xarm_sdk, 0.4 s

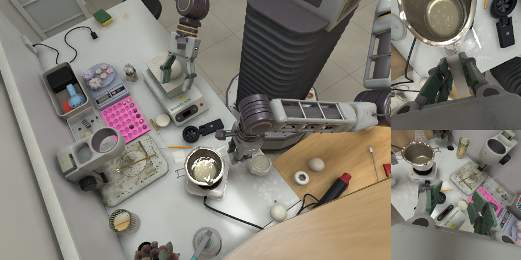R 629 -46 1011, 66 27 -70, 37 -93 0, 67. L 639 241 912, 14 -4 -99, -45 -89 -2, 26. Camera 872 390 1659, -24 -37 -90, -73 68 -9
right.set_servo_cartesian([629.3, -46.2, 1010.9, -179.9, -45.5, 21.9])
right.set_gripper_position(512)
left.set_servo_cartesian([638.6, 241.5, 912.1, -178.6, -8.1, -26.7])
left.set_gripper_position(198)

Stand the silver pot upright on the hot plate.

right.set_servo_cartesian([629.2, -45.9, 1011.1, -179.9, -45.5, 21.9])
left.set_servo_cartesian([639.9, 235.4, 890.4, -179.7, -7.9, -25.0])
left.set_gripper_position(0)
